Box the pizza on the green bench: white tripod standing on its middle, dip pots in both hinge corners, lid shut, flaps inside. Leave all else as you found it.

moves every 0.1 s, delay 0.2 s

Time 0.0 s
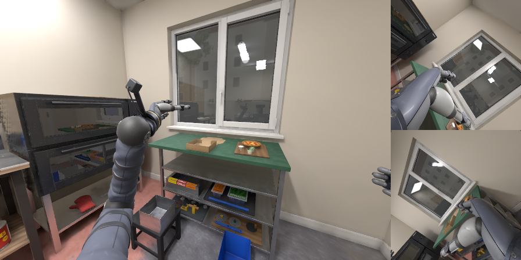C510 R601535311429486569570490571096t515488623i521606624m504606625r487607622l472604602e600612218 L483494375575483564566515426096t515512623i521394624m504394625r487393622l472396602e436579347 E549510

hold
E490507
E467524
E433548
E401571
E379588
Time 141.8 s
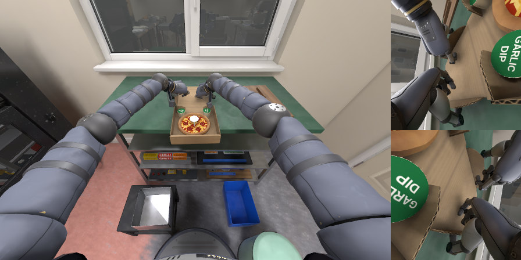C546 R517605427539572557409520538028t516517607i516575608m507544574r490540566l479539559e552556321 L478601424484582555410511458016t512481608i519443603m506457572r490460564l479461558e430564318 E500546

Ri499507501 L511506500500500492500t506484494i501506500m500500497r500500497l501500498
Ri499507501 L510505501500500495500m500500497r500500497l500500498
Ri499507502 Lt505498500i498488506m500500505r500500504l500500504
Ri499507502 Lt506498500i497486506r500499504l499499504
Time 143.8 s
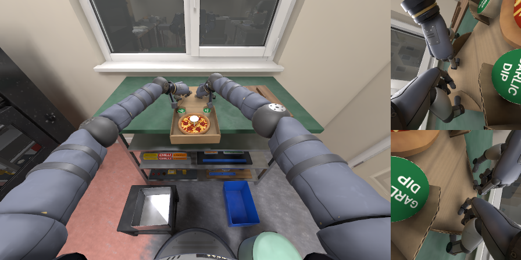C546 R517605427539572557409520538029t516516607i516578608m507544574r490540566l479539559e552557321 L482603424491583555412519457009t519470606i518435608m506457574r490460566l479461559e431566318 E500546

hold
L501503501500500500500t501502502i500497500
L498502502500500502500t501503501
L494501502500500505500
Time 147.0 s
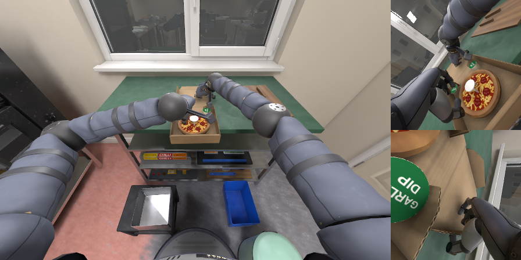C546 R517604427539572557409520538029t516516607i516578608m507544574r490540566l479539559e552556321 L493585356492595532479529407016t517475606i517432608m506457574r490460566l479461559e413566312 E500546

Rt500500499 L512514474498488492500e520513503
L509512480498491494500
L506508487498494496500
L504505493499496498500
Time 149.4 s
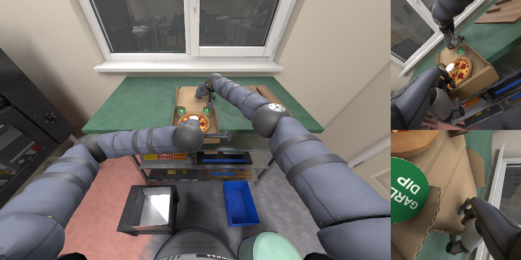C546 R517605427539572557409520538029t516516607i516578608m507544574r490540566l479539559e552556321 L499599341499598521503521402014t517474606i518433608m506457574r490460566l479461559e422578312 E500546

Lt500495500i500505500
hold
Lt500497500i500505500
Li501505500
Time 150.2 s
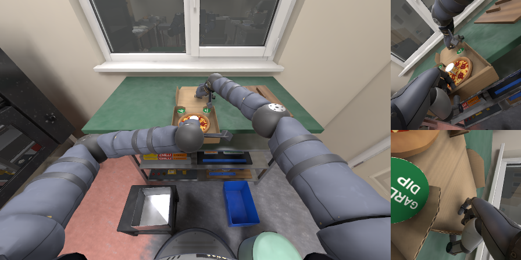C546 R517605427539572557409520538029t516516607i516578608m507544574r490540566l479539559e552556321 L499599341499598521503521402002t517467607i519442608m506457574r490460566l479461559e422578312 E500546

Lt500497500i500500499
Lt500500499i500502499
Lt501498498i501505497m500500499r500500498l500500499
Lt501495496i502508496m500500497r500500497l500500497
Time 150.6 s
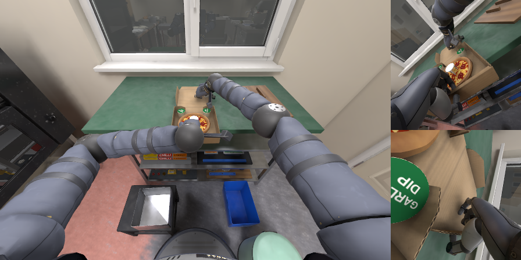C546 R517605427539572557409520538029t516516607i516578608m507544574r490540566l479539559e552556321 L499599341499598521503521402001t517465607i518443608m506457574r490460566l479461559e422578312 E500546

Lt501493496i502509495m500500497l501500497
Li501508496m500500497r500500497
Li501508496m500500497r500500497l501499498
Ri501501501 Lm500500497l501499498
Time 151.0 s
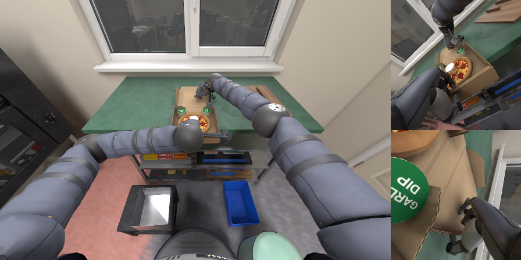C546 R517605426539572557409520538029t516516607i516578608m507544574r490540566l479539559e552556320 L499599341499598521503521402000t518466606i519444608m506457571r490460563l479461556e422578312 E500546

Lm500500497r500500497l500500498
Lm500500497r500500497l500500498
R499506499
R501504499499500502500 Lm500500497r500499497l500499498
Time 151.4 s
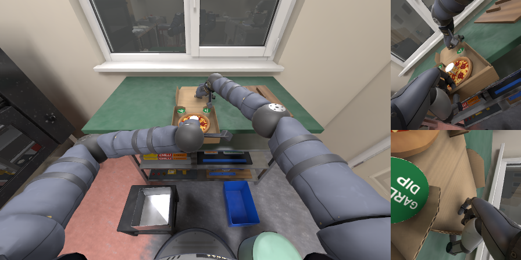C546 R517605426539572557409520538029t516516607i516578607m507544574r490540566l479539559e552556320 L499599341499598521503521402000t518465606i519444608m506456567r490460560l479460554e422578312 E500546

R504501499499500505500
R507496500499500507500t501501500
R508492501499500509500i500497500 Lm500499498r499499499l500499499
R508490501500500509500t500499500i501489499
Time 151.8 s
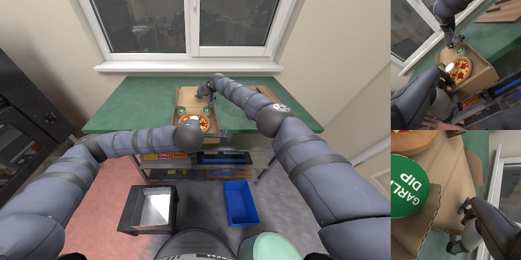C546 R518604426534575556408514537029t516517607i517579608m507544574r490540566l479539559e557557320 L499599341499598521503521402000t518465606i519444608m506456564r490459557l479459552e422578312 E500546

R508491500501499509500t499500500
R507494500503495508500t500503499i500497499 Lr500498499
R506497501506490507500t500512498i500495498m500500498r500500498l500500499
R504499501508487507500t501506500i500496500m499500500r499500500l500500501
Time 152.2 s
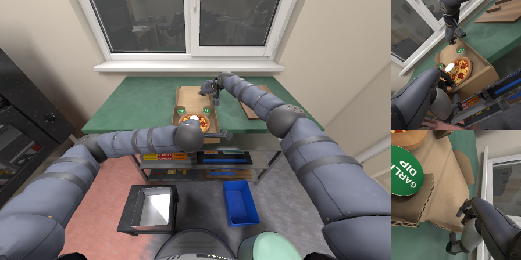C546 R521600426520577560405499532023t516519606i517570607m507544574r490540566l479539559e565558320 L499599341499598521503521402001t518466606i519444608m506455563r490458556l478458551e422578312 E500546

R504500501508487507500t501505500i500499500
R505500501508487507500t501504499i501494498m500500499r500500499l500500499
R504500501508487506500t501511496i502488495m500500497r500500497l501500497
R504500502508489505500t500499501i500499501m500500501r501500500l501500500
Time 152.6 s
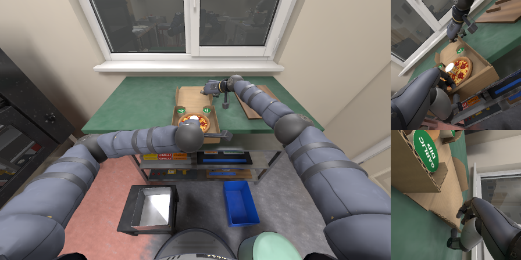C546 R522600427502571570402488515014t517526606i518566607m506543574r490540566l478539560e571565318 L499599341499598521503521402001t518466606i519444608m506455563r490457556l478458551e422578312 E500546

R503500502507491505500t500499501i500502502m500500502r500500501l500500501
R502501501505493503500t500497502i499507503r500500502l500500502
R500501500503495502500t500500501
hold
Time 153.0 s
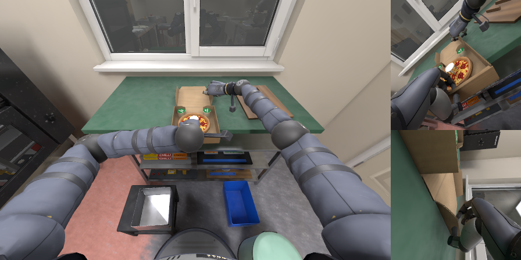C546 R523600428486563576402480498010t517528606i518565607m506543574r490540566l479539559e569569317 L499599341499598521503521402001t518466606i519444608m506455563r490457556l478458551e422578312 E500546

R500500500
hold
hold
hold
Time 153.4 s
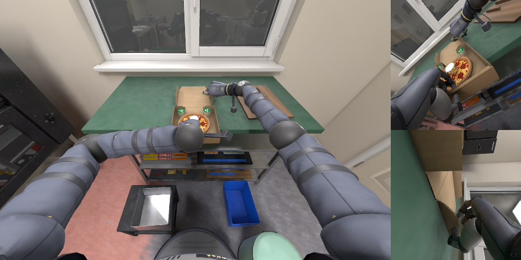C546 R523600428484563576402479497011t517528607i518566607m506543574r490540566l479539560e569569317 L499599341499598521503521402001t518466606i519444608m506455563r490457556l478458551e422578312 E500546

hold
hold
R501501501
hold
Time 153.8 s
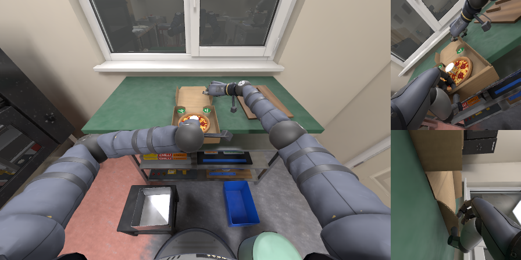C546 R523600428485563576402479497011t517528607i518566607m506543574r490540566l479539560e569569317 L499599341499598521503521402001t518465606i519444608m506455563r490457556l478458551e422578312 E500546

hold
hold
R501500500
R502500500 L501500500 B500500502
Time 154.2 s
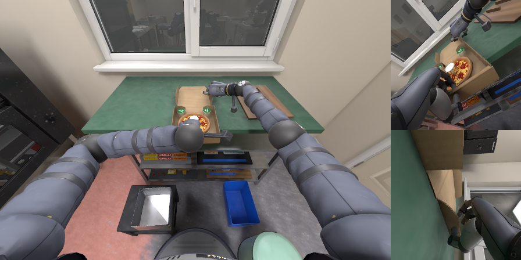C546 R523600428485563576402479497011t517528607i518566607m506543574r490540566l479539560e568569317 L499599341499598521503521402001t518465606i519444608m506455563r490457556l478458551e422578312 E500546

R503500500 L502500500 B500500504
R503500499 L502500500 B500500507
R505500499500501500500 L503500500500501500500 B500500509
R508500499 L504500500 B500500511
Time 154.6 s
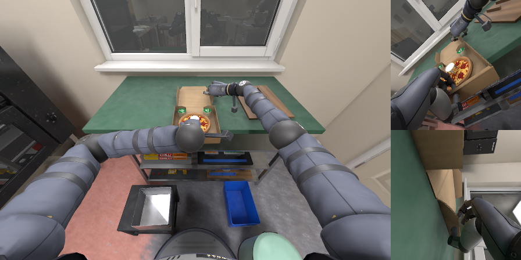C546 R524600428485563576402479497011t517528607i518566607m506543574r490540566l479539560e569569317 L500599341499598521503521402001t518465606i519444608m506455563r490457556l478458551e423578312 E500546

R511500499500502500500 L506500500500502499500 B500500513
R514499498500502500500 L508500500 B500500514
R517500497500502500500 L510500500501503500500 B500500516
R519500496500503500500 L511500499501503500500e507496503 B500500517
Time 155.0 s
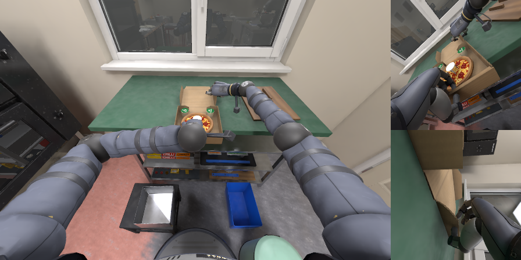C546 R530600427487563577402479500011t517528607i518566607m506543574r490540566l479539560e574571316 L503599341500598520500520402001t518465606i519444608m506455563r490457556l478458551e425578312 E500546

R521500496500503500500 L512500499500503500500 B500500519
R523500496500503500500e522500493 L514500499500504500500 B500500520
R525499495500503500500e523500492 L515500499500504500500 B500500522
R527499494500504500500t500500499 L515500499500504500500 B500500522
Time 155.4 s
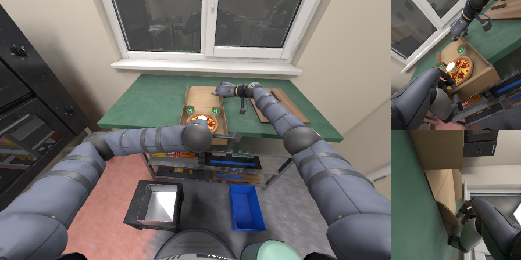C546 R540600426491563577402479505011t517528607i518566607m506543574r490540566l479539560e583572312 L509599341501598521495521402001t518465606i519444608m506455563r490457556l478458551e429577314 E500546

R528500494500504500500 L516500498500504500500 B500500523
R530501493500504500500 L518500497501504500500 B500500523
R530500492500504500500 L518500498501504499500 B500500524
R531499491500505500500 L518500497500505499500 B500500523
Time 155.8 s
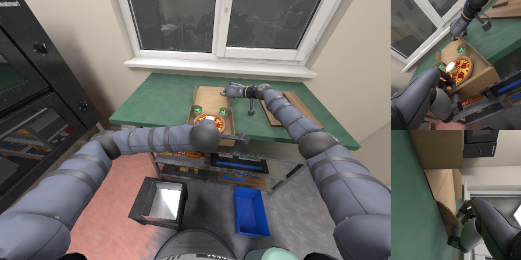C546 R551600423495563578403479510011t517528606i518566607m506543574r490540566l479539560e592573308 L516599340502598521490521403001t518465606i519444608m506455563r490457556l478458551e434577314 E500546

R531500491500505500500 L518501497500505500500 B500500523
R531500490500505500500e523499486 L519500496500505500500 B500500523
R530500489500504500500e522498485 L519500496500505500500 B500500523
R530500490500504500500t500500501e519499485 L518500496500504500500 B500500522
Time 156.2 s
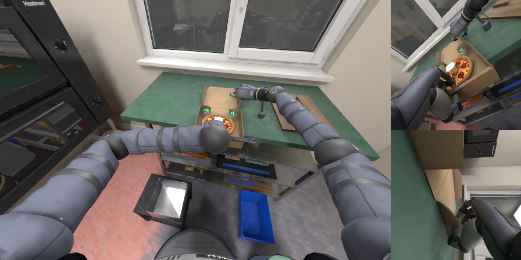C546 R567600419501563578404479518011t517528606i518566607m506543574r490540566l479539560e603574301 L525599339504598520482520404001t518465606i519444608m506455563r490457556l478458551e441577316 E500546

R529500489500504500500 L518500496501504500500 B500500521
R528500489500504500500 L517500496501505500500 B500500520
R528500489500504500500 L516500495500505500500e510496501 B500500519
R526500489500504500500 L516500495500504499500 B500500517
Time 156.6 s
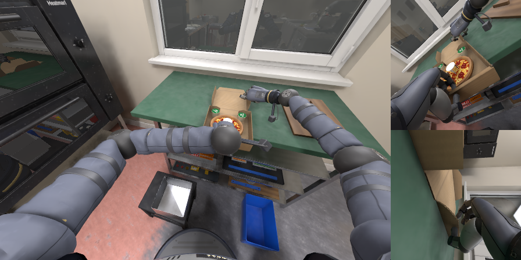C546 R578600414505563578405479523011t517528607i518566607m506543574r490540566l479539560e611574296 L532599337505598520476521405001t518465606i519444608m506455563r490457556l478458551e446577315 E500546

R524499489500504500500 L515500495500504499500 B500500515
R522500489500504500500 L514500495500503500500 B500500514
R520500491500503500500 L513500495500503500500 B500500512
R518500492500502500500 L511500496500503500500 B500500510
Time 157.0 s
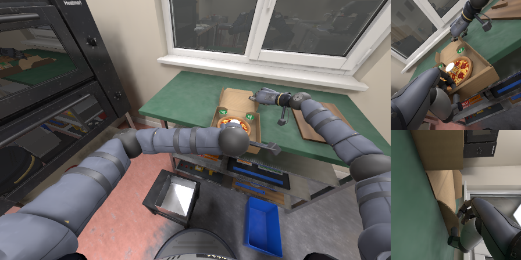C546 R589600410510563577407479529011t517528607i518566607m506543574r490540566l479539560e617574289 L539599335506598520471520406001t518465606i519444608m506455563r490457556l478458551e450576315 E500546

R516500492500502500500 L509500497500503500500 B500500508
R513500493500502500500 L508500497 B500500506
R510500494500502500500 L506500497501502500500 B500500503
R508500496 L505500498
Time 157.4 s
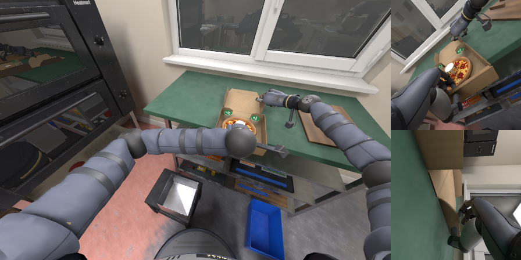C546 R597600406513563577408479532011t517528607i518566607m506543574r490540566l479539560e620574285 L543599334507598519468520408001t518465606i519444608m506455563r490457556l478458551e454576315 E500546

R506500497500501500500 L504500498
R504500498 L503500499500501499500
R503499498 L502501499
hold
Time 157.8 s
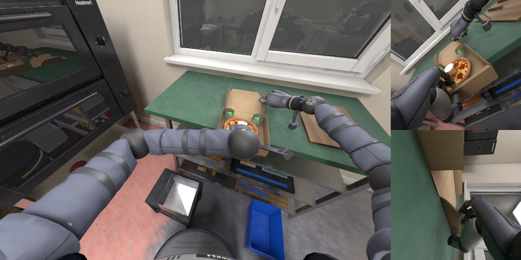C546 R599600405514563577408479534011t517528607i518566607m506543574r490540566l479539560e621573283 L545599333507598519466521408001t518466606i519444608m506455563r490457556l478458551e455576315 E500546

hold
L500500500
hold
Lt502493497
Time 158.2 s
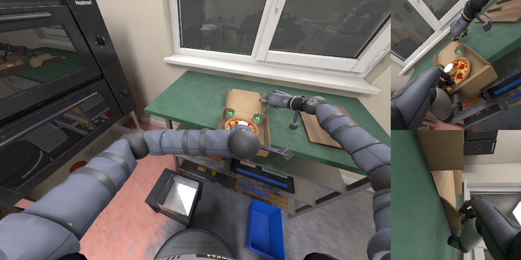C546 R599600405514563577408479534011t517528607i518566607m506543574r490540566l479539560e622573283 L545599333508598519466521408001t518466606i519444608m506455563r490457556l478458551e455576315 E500546

R500500500
hold
R499500505500499500500i500499500
R497501512501498500500t500503499i500497500
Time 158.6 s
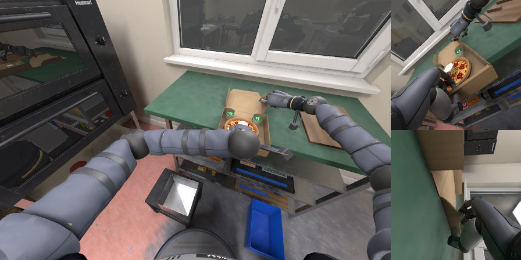C546 R599600405514563577408479534011t517528607i518566607m506543574r490540566l479539560e622573283 L545599333508598519466521408001t518466606i519444608m506455563r490457556l478458551e455576315 E500546

R497502518501498500500i500498500
R498501521502498499500t501506498i501495498m500500498r500500498l500500498
R502501526503499499500t500499500i500499500m500500501r500499500l501500500
R507501530503500499500t500502499i500496499m500500499r500500499l500500499
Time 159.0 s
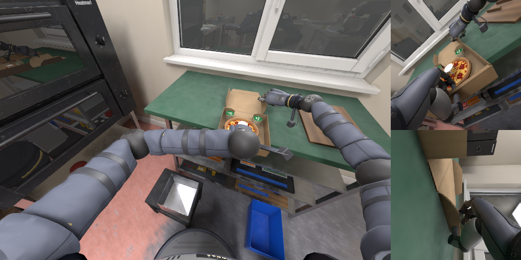C546 R598600412512561578407479530007t518531606i518563607m506543574r490540566l479539559e615575290 L545599333508598519466521408001t519466606i519444608m506455563r490457556l478458551e455576315 E500546

R508501529503501499500t500498501i500500501m500500501r500500501l500500501
R507500525503501499500t500503499i500497499m500500499r500501499l500500499
R507501518502501498500t500499501i500502501m500500501r500500501l500500501
R504501512502501499500
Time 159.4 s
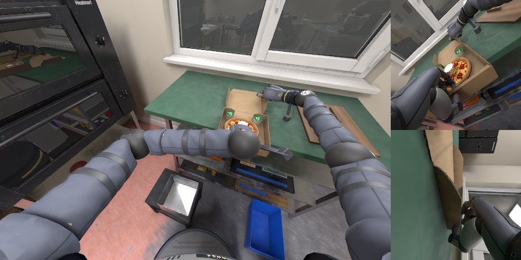C546 R601600425512557581407479529004t518532605i518561607m506543573r490540565l479539559e601572304 L545599333508598519466521408001t519466606i519444608m506455563r490457556l478458551e455576315 E500546

R502501506
hold
hold
Rt500503500i500497500
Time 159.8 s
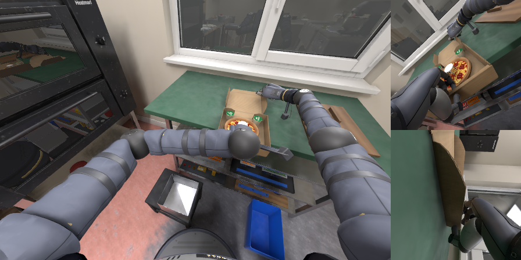C546 R602601427513556582407479529007t518531606i518563608m506543574r490540566l478539560e594567309 L545599333508598519466521408001t519466606i519444608m506455563r490457556l478458551e455576315 E500546

Rt500505500i500495500
Ri500495500
Ri501495500
Rt500497500i501495500
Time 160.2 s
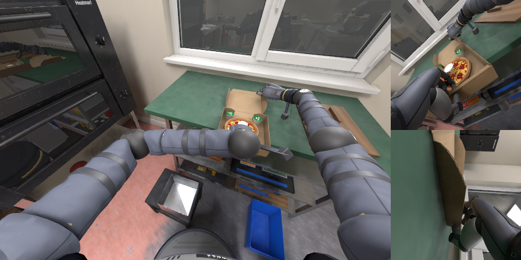C546 R602601427513556582407479530001t518535606i518559608m506543574r490540566l478539560e594567309 L545599333508598519466521408001t519466606i519444608m506455563r490457556l478458551e455576315 E500546

Ri501495500
Ri500495500
Rt500502499i500499499
Rt500502500i500498499
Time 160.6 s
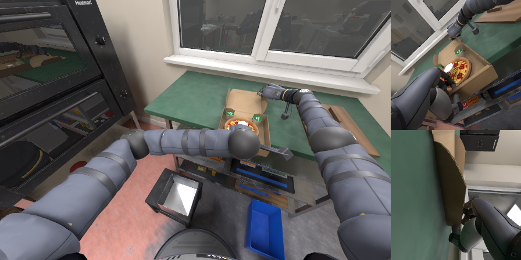C546 R602601427513556582407479530001t518533606i519553608m506543574r490540566l478539560e594567309 L545599333508598519466521408001t519466606i519444608m506455563r490457556l478458551e455576315 E500546

Rt500505500
Rt500505500i500498500
Rt500505500i500500501
Rt500502498i500497498m500500499r500500499l501500499
